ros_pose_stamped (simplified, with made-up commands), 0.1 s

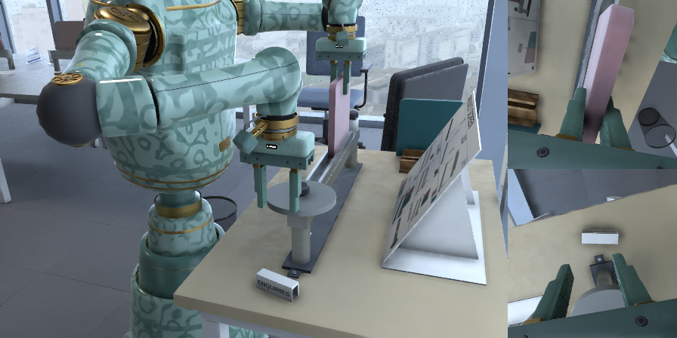R 402 -327 200, -1 0 -100, -100 2 1, 46. L 402 150 280, 0 1 -100, -100 0 0, 16. Base. Camera 644 -1009 559, -35 85 -38, 93 37 -4
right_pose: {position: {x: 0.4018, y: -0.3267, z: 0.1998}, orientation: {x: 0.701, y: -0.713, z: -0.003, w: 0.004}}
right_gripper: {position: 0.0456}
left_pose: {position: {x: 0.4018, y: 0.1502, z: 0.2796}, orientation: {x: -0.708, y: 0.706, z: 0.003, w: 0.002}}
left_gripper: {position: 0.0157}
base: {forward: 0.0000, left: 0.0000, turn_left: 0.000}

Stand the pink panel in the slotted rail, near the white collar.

right_pose: {position: {x: 0.4018, y: -0.3267, z: 0.1998}, orientation: {x: 0.701, y: -0.713, z: -0.003, w: 0.005}}
left_pose: {position: {x: 0.4019, y: 0.1513, z: 0.2730}, orientation: {x: -0.709, y: 0.706, z: 0.004, w: 0.001}}
left_gripper: {position: 0.0003}
base: {forward: 0.0000, left: 0.0001, turn_left: 0.000}
